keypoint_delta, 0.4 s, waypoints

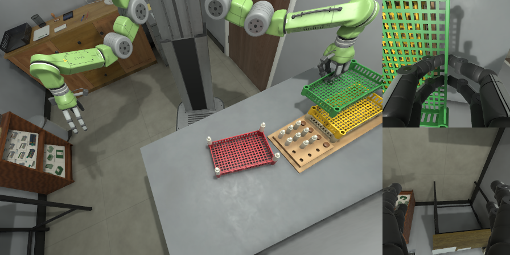R -631 574 429, -17 96 -24, 49 -13 -86, 126, tips 18 -74 147, 18 74 147, -18 74 147, -18 -74 147. L 484 648 567, 6 99 -10, -44 12 89, 0, tips 18 6 145, 18 -6 146, -18 -6 146, -18 7 145. Base. Camera 807, -16 86 49, 98 18 0

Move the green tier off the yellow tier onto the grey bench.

R499500500500501501500501501i500500500m500500500 L464523589498500502498500502t500471480i500543466m500542467r500458467 B500500500
